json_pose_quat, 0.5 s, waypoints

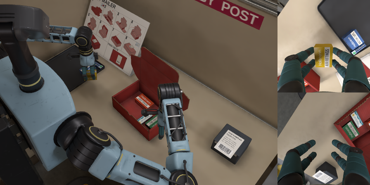R 403 -208 966, 0 0 -100, 65 76 0, 40, tips 18 -28 131, 19 28 131, -19 28 131, -19 -28 131. L 385 280 920, -1 0 -100, 59 81 0, 39, tips 18 27 130, 19 -29 131, -19 -28 131, -19 28 131. Base. Camera -88 -618 1919, 43 49 -76, 75 -66 0
{"right": {"position": [0.403, -0.208, 0.966], "rotation": [0.001, 0.345, 0.939, -0.002], "gripper": 0.040, "thumb": [0.018, -0.028, 0.131], "index": [0.019, 0.028, 0.131], "middle": [-0.019, 0.028, 0.131], "ring": [-0.019, -0.028, 0.131]}, "left": {"position": [0.385, 0.280, 0.920], "rotation": [0.004, -0.311, -0.950, 0.000], "gripper": 0.039, "thumb": [0.018, 0.027, 0.130], "index": [0.019, -0.029, 0.131], "middle": [-0.019, -0.028, 0.131], "ring": [-0.019, 0.028, 0.131]}, "base": [0.000, 0.000, 0.000]}

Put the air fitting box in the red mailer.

{"right": {"position": [0.403, -0.209, 0.966], "thumb": [0.018, -0.029, 0.131], "middle": [-0.019, 0.029, 0.131]}, "left": {"position": [0.443, 0.068, 0.921], "rotation": [0.002, -0.564, -0.826, 0.001], "gripper": 0.025, "thumb": [0.018, 0.015, 0.127], "index": [0.019, -0.009, 0.126], "middle": [-0.019, -0.009, 0.125], "ring": [-0.019, 0.009, 0.126]}}
